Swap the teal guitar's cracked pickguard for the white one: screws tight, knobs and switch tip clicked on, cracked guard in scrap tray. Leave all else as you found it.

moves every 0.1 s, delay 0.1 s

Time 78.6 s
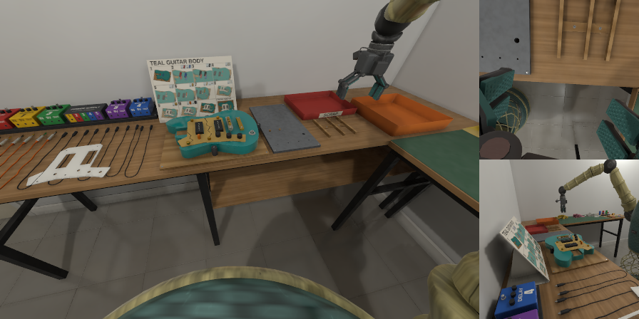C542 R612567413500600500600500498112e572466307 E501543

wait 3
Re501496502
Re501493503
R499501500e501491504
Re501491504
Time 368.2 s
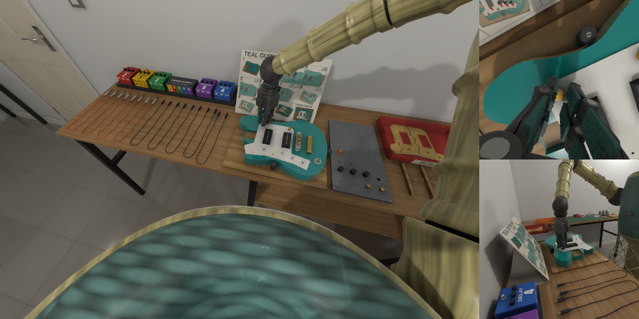C554 R530636406500600500563500422015e596504339 E507555

R501500500500446500500
R501501500500445500500e523523503
R499500500500446500500
R499500500499448500500e518520502
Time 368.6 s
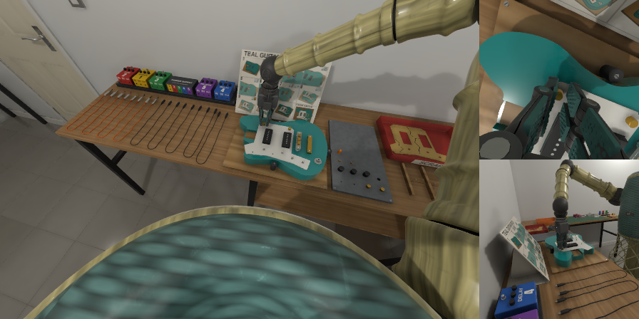C554 R531636406500600500600500495015e607513340 E507555

R499500499499448500500
R500500500500448500500e515519502
R500500500500448500500
R500500500500448500500e513517501
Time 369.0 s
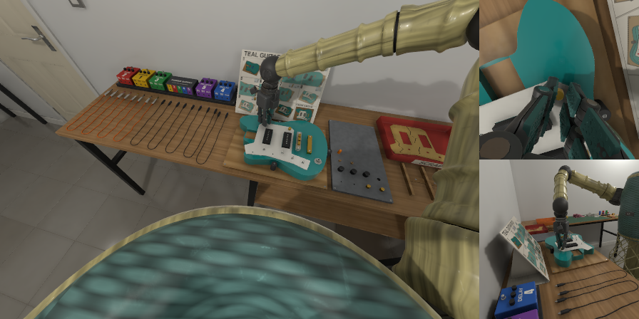C554 R531636406500600500573500568015e614522341 E507555

R499500499500448500500
R499500500500448500500e510516501
R499500500500448500500
R500500500500447500500e508515501
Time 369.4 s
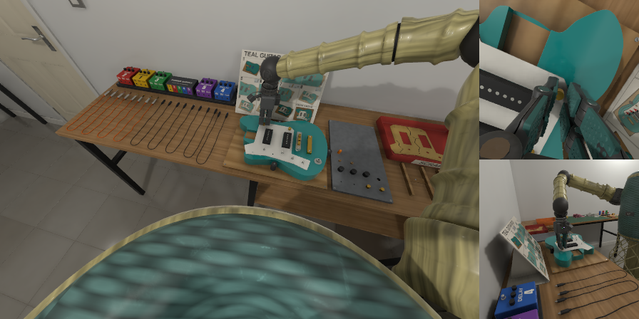C554 R531636406500600500502500600015e619529342 E507555

R499500500500447500500
R500500500500449500500e507514501
R500500500500450500500
R500500500500450500500e505512501
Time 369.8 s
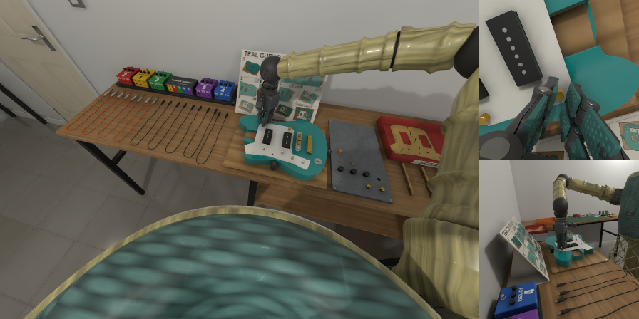C554 R531636406500600500430500572015e622535342 E507555

R499500499500450500500
R500500499500450500500e505513501
R500499500500450500500
R500501500499450500500e504511501
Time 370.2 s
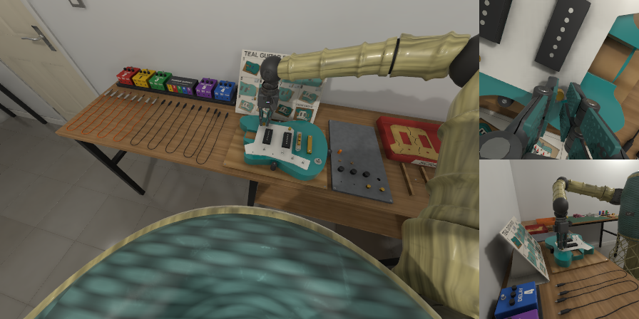C554 R531636406500600500400500503015e625539342 E507555

R499505500500450500500
R499510500500450500485e503514502
R500509500500463500500e502513502
R500504500500484500500
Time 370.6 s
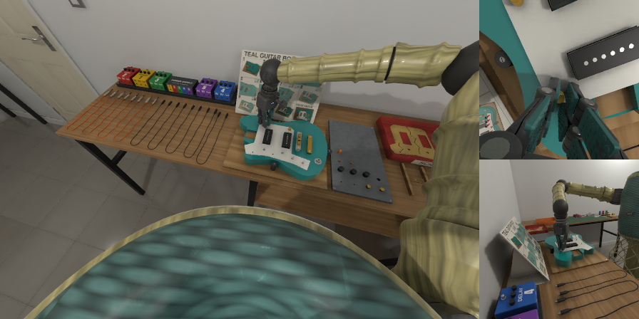C554 R531639406500600500425499434009e626545343 E507555

R500504500
hold
R500504500500514500500
R500504500500534500500e498496500
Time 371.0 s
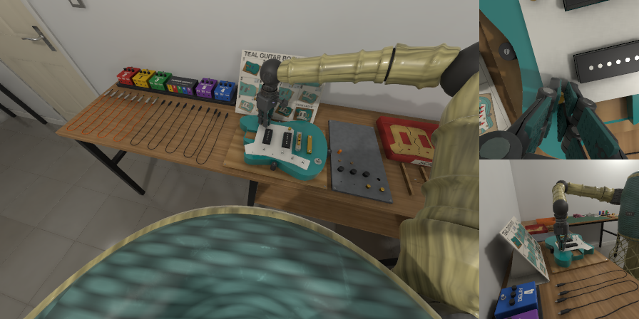C554 R530639407499600500428499431008e627546343 E507555

R500504500500547500500e496495501
R500504500500551500500e497493500
R500504500500551500500e497493500
R500504500500551500500e496492500
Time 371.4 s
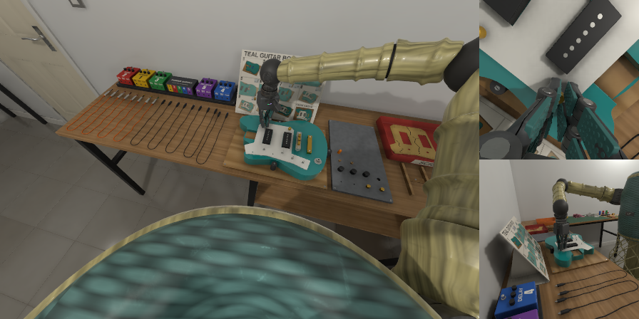C554 R530639407499600500400499492008e625543343 E507555

R500504500500552500500e494491501
R500504500500552500500e494491501
R500504500500551500500e495491500
R500504500500551500500e495491500
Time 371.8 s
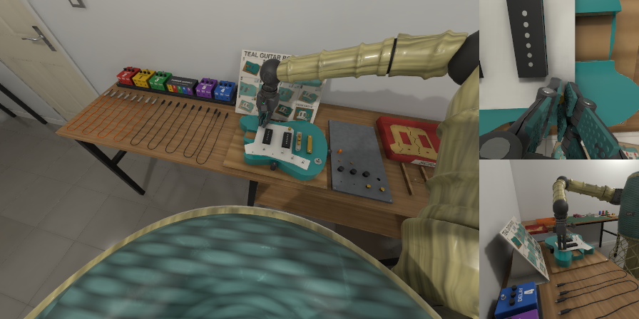C554 R530639407499600500423500564008e624538343 E507555

R500504500500552500500e494490500
R500504500500552500500e493488500
R500504500500552500500e493488500
R500504500500553500500e492488500
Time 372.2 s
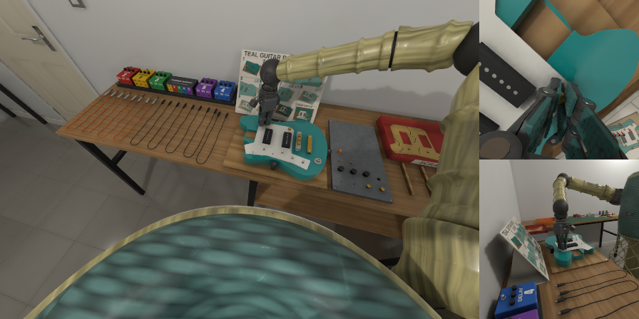C554 R530639407499600500489500599008e621533343 E507555

R500504500500554500500e491487500
R500504500500554500500e490487500
R500504500500554500500e489485500
R500504500500554500500e488485500
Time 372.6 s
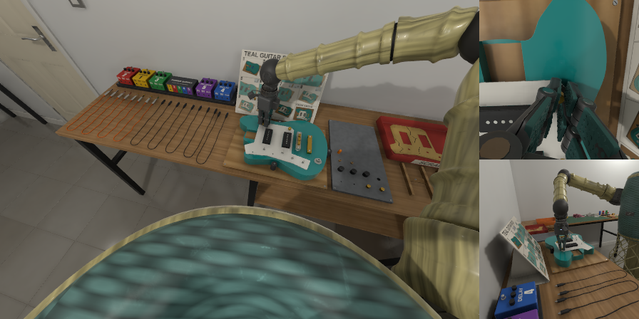C554 R530638407500600500563500577008e617527342 E507555

R500504500500554500500e487484500
R500504500500554500500e487484499
R501504500500554500500e484483499
R501504500500554500500e483482499
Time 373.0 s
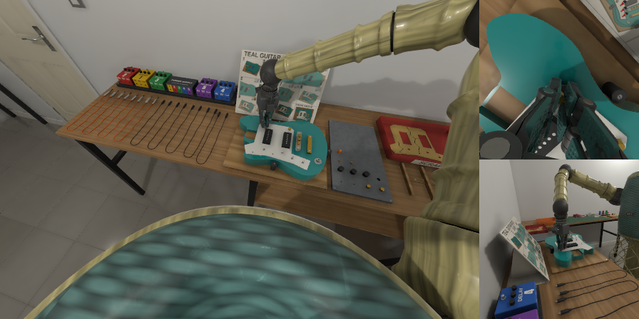C554 R530639407499600500600501507008e612520342 E507555

R500504500500554500500e481481499
R500504500500555500500e478480499
R500504500500556500500e476480499
R501504500499558499500e473479498
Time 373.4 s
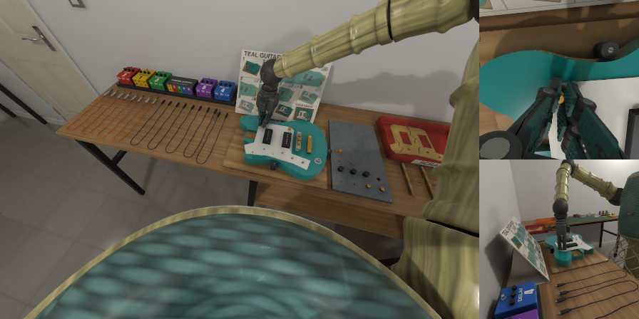C554 R530639407499600500574501433008e604512341 E507555

R501504500499559499500e470479498
R501504499500559499500e467478498
R501504500500555499500e467479497
R501504500500535499500
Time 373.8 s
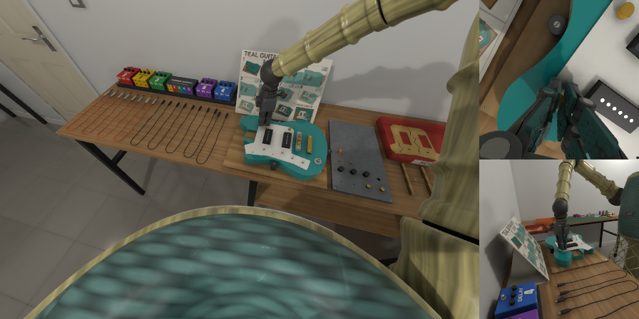C554 R531639407499600500497500400008e593502340 E507555

R501504500500513499500
hold
hold
R501504500500501500510
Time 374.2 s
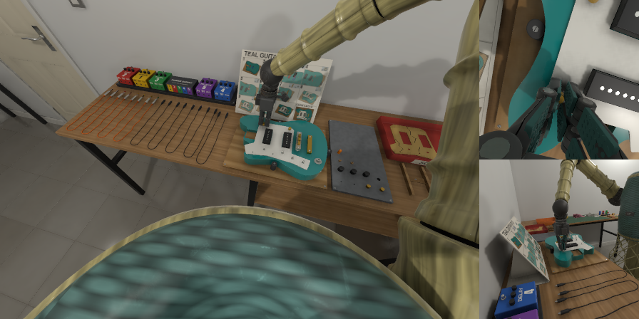C554 R530639407499600500477500403008e587499339 E507555

R501504500500501500507
hold
hold
R499495499500487500500
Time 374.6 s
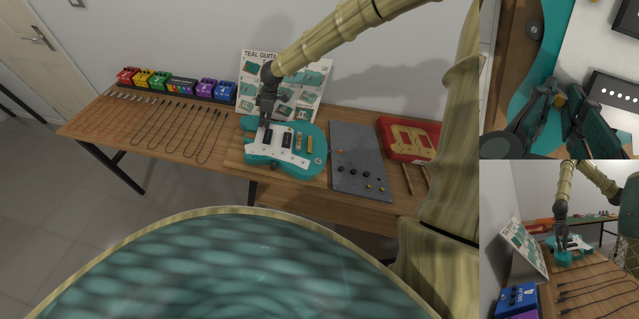C554 R531640406499600500476500403018e587499339 E507555

R500490500500463500500e524509499
R501490500500448500500e533516500
R501495500500445500500e532521502
R500499500500446500500e528523504
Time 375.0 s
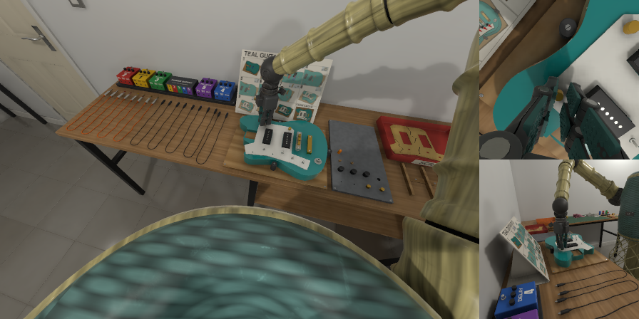C554 R531636406499600500534500406015e595503339 E507555

R499500500500446500500
R499500500500446500500e522522503
R499500500500446500500
R500501500500448500500e518521503
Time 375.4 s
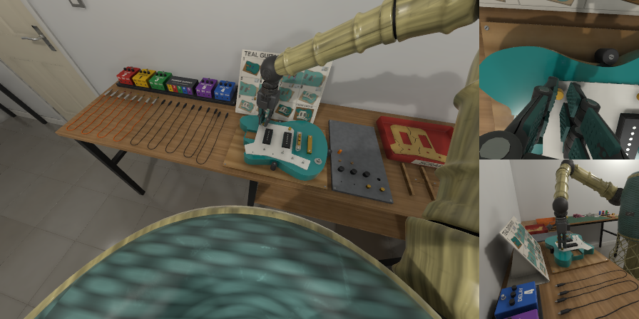C554 R531636406500600500592500461015e607512340 E507555

R499500500500448500500
R500501500500448500500e515519502
R500500500500448500500e514520502
R500500500500448500500
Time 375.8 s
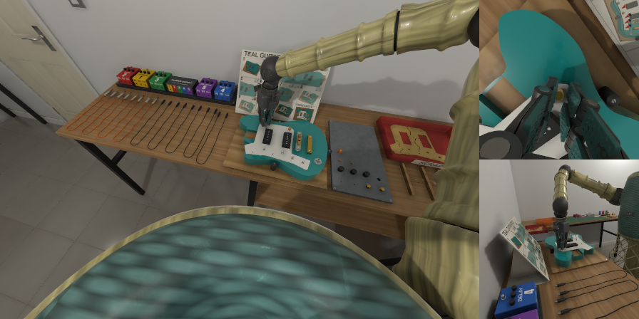C554 R531636406499600500592501540015e614521341 E507555

R499500499500448500500e510516502
R499500499500448500500e510517502
R500501500500448500500e510516501
R500500500500448500500e508515501
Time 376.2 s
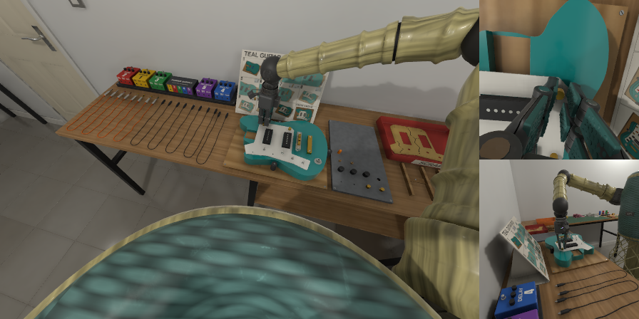C554 R531636406499600500536500593015e619528342 E507555

R499500500500447500500
R499500500500448500500e507513501
R500499500500449500500
R500501500500450500500e505512501
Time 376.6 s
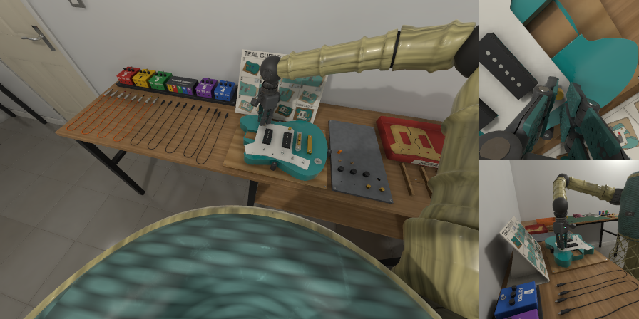C554 R531636406499600500458500591015e622534342 E507555

R499500500500450500500e505513501
R499500499500450500500
R500503500500454500500e504511501
R500510500500462500500
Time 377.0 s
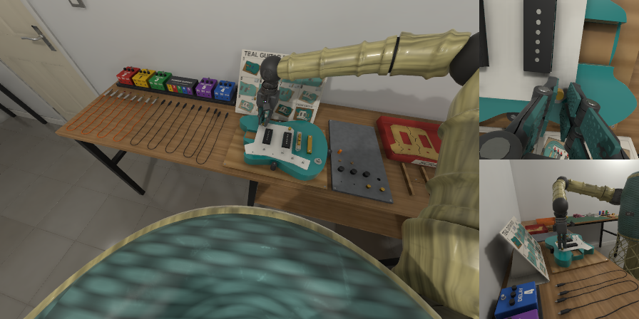C554 R530636406500600500407500536015e624539342 E507555

R500511500500475500500
R500505500500489500500
R499500499500497500485
hold
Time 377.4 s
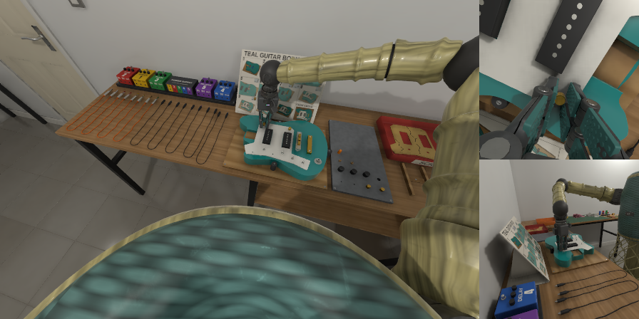C554 R531640406500600499400500506015e625542343 E507555

hold
R500500500
R500500500500512500500e501502500
R500500500500532500500
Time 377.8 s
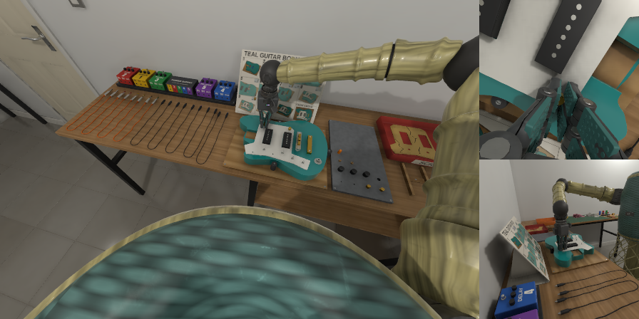C554 R531640406500600500400500508008e625542343 E507555

R500500500500546500500e498492499
R500500500500550500500
R500500500500551500500e495490500
R500500500500551499500e495491500
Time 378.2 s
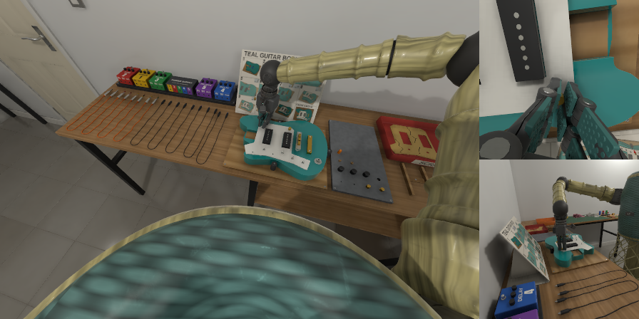C554 R530640406499600500428500570007e624539343 E507555

R500500500500550499500
R500500500500550500500e493488500
R500500500500550499500e494489500
R500500500500550499500
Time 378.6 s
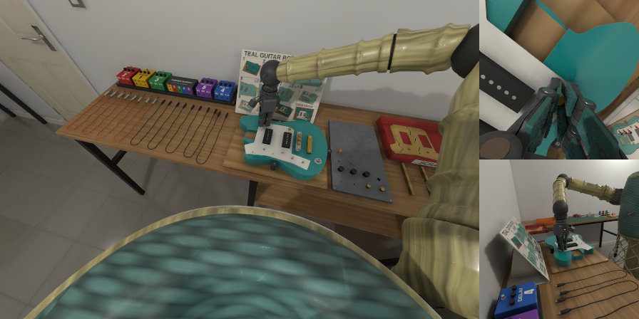C554 R531640406499600500497500600007e621535343 E507555

R500500500500551500500e493487499
R500500500500551500500
R500500500500551500500e491486499
R500500500500552499500e491486499
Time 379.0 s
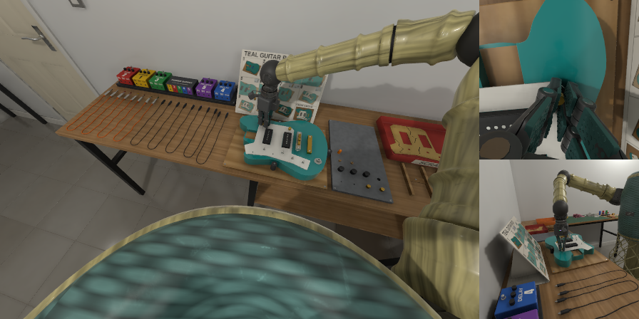C554 R530640406499600500568501573007e618529343 E507555

R500500500500553499500
R500500500500553500500e487482499
R500500500500553500500e487483499
R501500500500554499500e485482499
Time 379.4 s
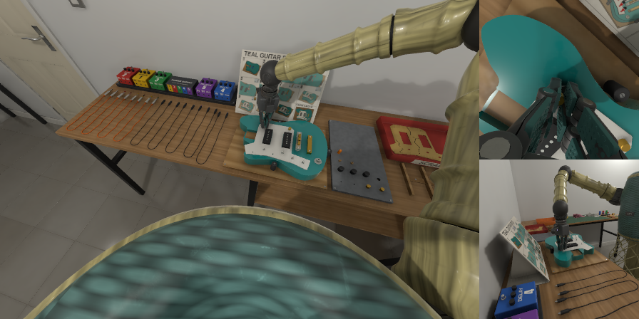C554 R531640406499600500600501502007e613522342 E507555

R501500500500554499500
R500500500500554500500e482481498
R500500500500555500500
R501500500500555499500e477479497
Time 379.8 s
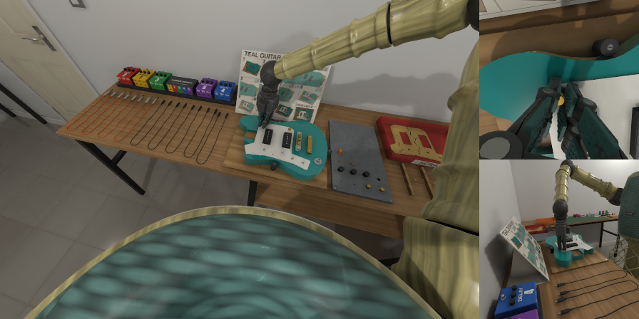C554 R531640406499600500570501429008e606514342 E507555

R500500500500556499500
R501500500500557499500e471477497
R501499500500553499500
R501499500500532499500
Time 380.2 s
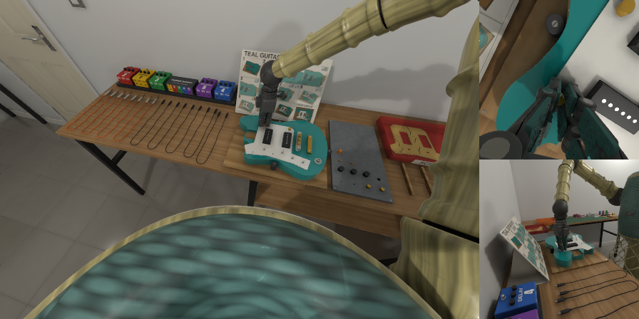C554 R531640406499600500494500400008e595505340 E507555

Re495496499
R501499500500502500500
hold
R501499500500500500510
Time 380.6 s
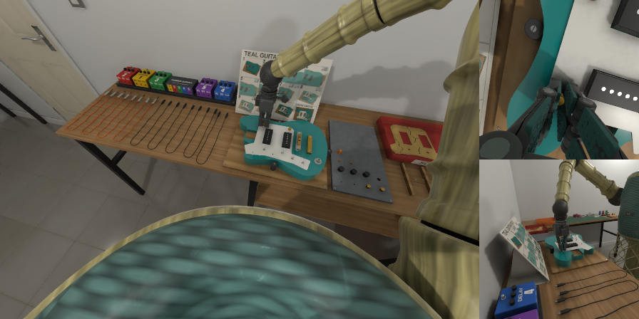C554 R530640406499600499475499403008e591502340 E507555

R501499500500499500509
hold
hold
R499498500
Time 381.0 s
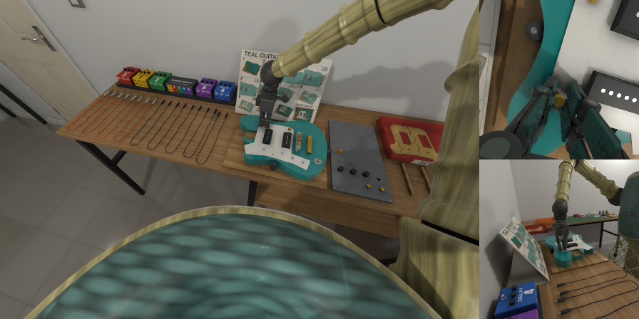C554 R531640406499600499476499403017e591502340 E507555

R498493500
R501486498500498500500
R510476491500490500500
R521470483500480500503e534487477
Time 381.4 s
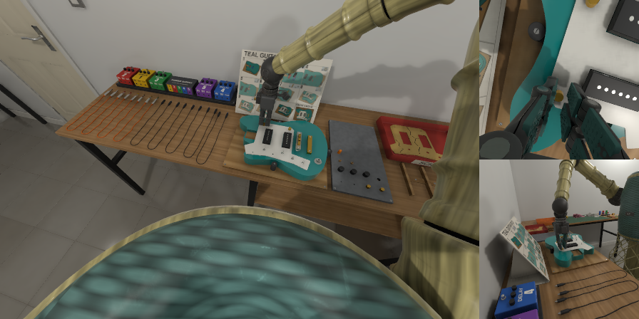C554 R532635406499600500479499402017e592500338 E507555

R534477474500470500500e550494473
R543490468500462500500e559502471
R546497465500457500500e561508469
R547500464499456500500e561512467
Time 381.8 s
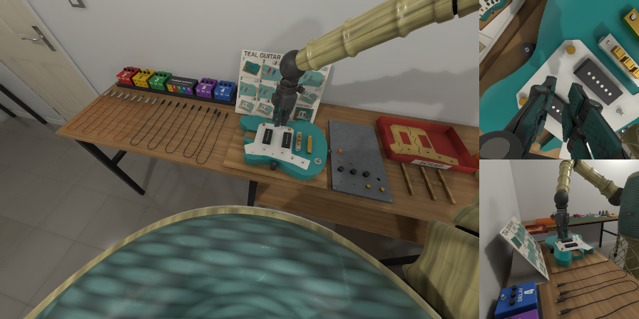C554 R547627394499600500528501404020e612497327 E507555

R547500463499456499500e560515464
R549500463499455499503e559517459
R549501463499455500500e556520456
R548501463499456500500e554522452
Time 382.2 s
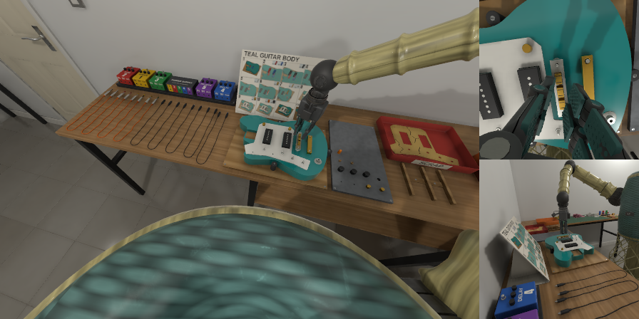C554 R568627378499600500583501444023e639503310 E507555

R547500463500456499500e551524449
R547500463500456499503e548527445
R547501464499457499500e544530443
R546501465499458499500e539534442
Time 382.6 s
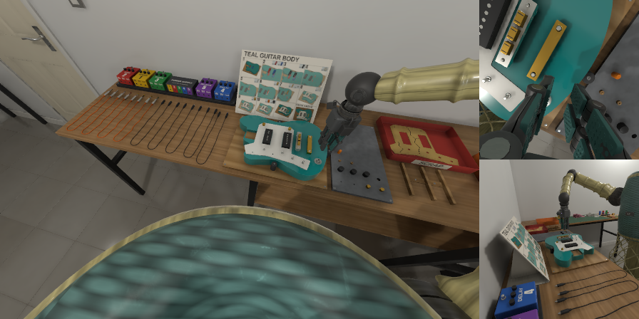C554 R589627362499600501600501507026e662514287 E507555

R544500466499459499500e535537441
R542500467499460499503e531541442
R538501471499464499500e526543446
R534501474499469499500e520546451
